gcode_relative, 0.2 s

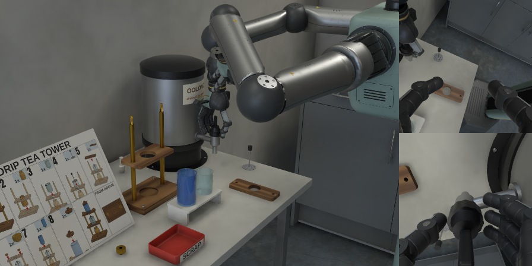R 583 45 909, 1 0 -100, 97 -24 1, 45, tips 0 -32 145, 23 29 147, 0 31 146, -23 29 147. L 405 183 1152, -1 -76 -65, -95 -19 24, 54, tips 0 37 145, 23 -99 132, 0 -35 147, -23 -99 132. Base. Camera -279 1543 1594, 49 -79 -37, -85 -53 1

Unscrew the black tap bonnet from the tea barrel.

T1 G91 G1 X-1.4 Y0.3 Z0.0 A0.0 B0.0 C0.0 S28.4
T1 M100 (thumb) 0.0 2.9 0.0
T1 M100 (middle) 0.0 -3.5 0.0
T1 M100 (ring) 0.0 -1.1 0.0
T2 G91 G1 X0.0 Y0.0 Z0.0 A0.0 B0.0 C0.0 S54.4
